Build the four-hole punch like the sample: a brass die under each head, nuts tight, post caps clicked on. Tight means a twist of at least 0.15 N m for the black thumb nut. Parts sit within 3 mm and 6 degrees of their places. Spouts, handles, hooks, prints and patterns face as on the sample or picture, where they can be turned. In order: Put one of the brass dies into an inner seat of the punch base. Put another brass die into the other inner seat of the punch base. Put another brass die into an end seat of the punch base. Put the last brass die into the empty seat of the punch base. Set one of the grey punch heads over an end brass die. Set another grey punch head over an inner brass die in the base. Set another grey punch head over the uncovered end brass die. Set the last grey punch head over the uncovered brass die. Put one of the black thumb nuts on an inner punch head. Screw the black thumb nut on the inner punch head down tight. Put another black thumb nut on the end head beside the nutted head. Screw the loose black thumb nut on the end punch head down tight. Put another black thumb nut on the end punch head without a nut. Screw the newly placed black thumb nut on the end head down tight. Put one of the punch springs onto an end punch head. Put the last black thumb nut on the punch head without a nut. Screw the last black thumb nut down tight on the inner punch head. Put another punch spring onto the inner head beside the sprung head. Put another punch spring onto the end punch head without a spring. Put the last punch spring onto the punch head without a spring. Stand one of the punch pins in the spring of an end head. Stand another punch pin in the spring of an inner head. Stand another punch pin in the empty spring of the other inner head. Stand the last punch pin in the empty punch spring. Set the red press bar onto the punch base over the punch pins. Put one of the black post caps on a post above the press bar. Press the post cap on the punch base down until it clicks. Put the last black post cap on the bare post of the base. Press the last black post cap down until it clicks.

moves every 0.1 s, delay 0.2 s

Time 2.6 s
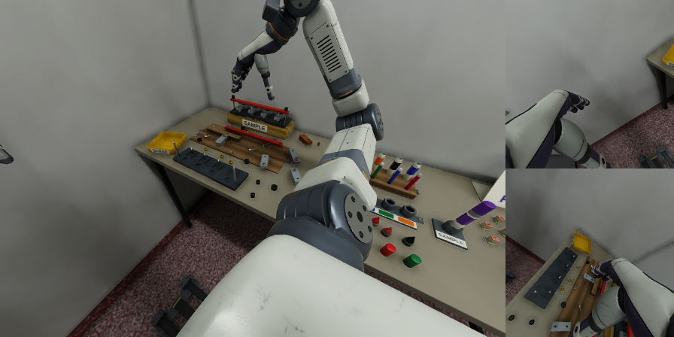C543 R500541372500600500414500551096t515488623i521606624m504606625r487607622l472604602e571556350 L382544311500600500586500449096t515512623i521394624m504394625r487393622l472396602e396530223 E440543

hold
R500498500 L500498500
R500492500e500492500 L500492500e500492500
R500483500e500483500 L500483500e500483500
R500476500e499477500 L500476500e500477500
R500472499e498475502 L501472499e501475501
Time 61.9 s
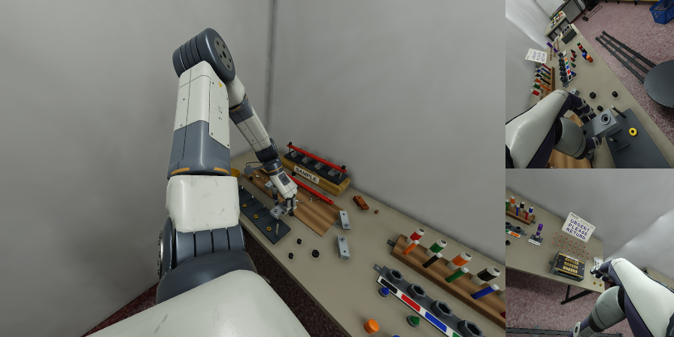C536 R615543141500600500592500539096t515488623i521606624m504606625r487607622l472604602e555559097 L525625355501600500435500576024t515473624i524434626m506434626r490457556l478458551e476509351 E567536

L498511500500501500500
L500504499
L500501499500500500500
hold
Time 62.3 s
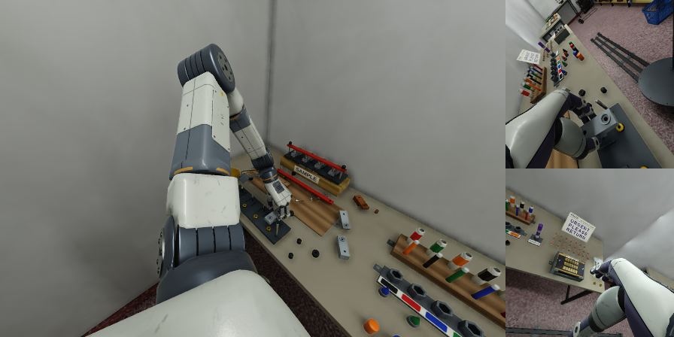C536 R615543141500600500592500539096t515488623i521606624m504606625r487607622l472604602e555558097 L523631355500600500436500577024t515473624i524434626m506434626r490457556l478458551e476513354 E567536

hold
hold
hold
L500500500
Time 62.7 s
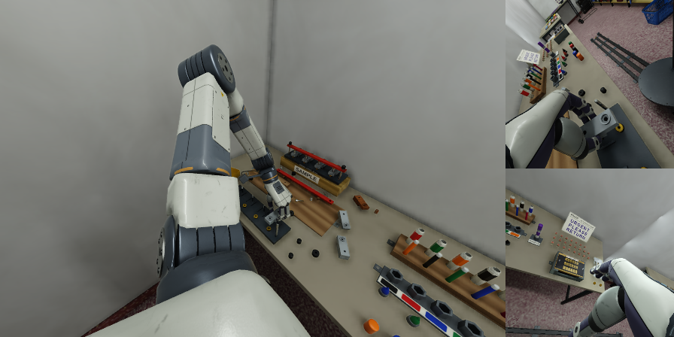C536 R615543141500600500592500539096t515488623i521606624m504606625r487607622l472604602e555558097 L523631355500600500436500577024t515473624i524434626m506434626r490457556l478458551e476513354 E567536

L500502500
L500504500500499500500
L500505500
L500505500
L500505500
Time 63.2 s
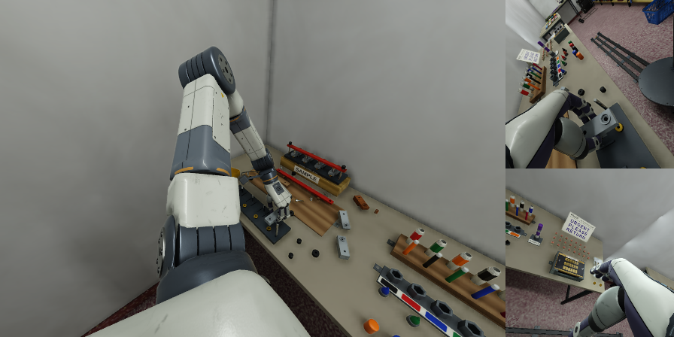C536 R615543141500600500592500539096t515488623i521606624m504606625r487607622l472604602e555558097 L523633355500600500436500576024t515473624i524434626m506434626r490457556l478458551e476515355 E567536

L500505500
L499506500
L499506499
L499506499
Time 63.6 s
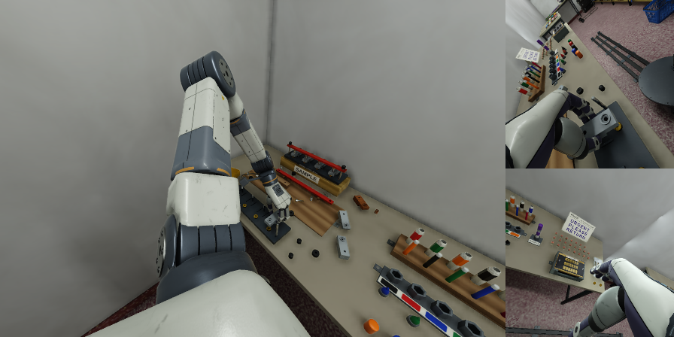C536 R615543141500600500592500539096t515488623i521606624m504606625r487607622l472604602e555558097 L523635355500600500436500576024t515473624i524434626m506434626r490457556l478458551e476517356 E567536

L500505499
L500505500
L500506500
L500506500
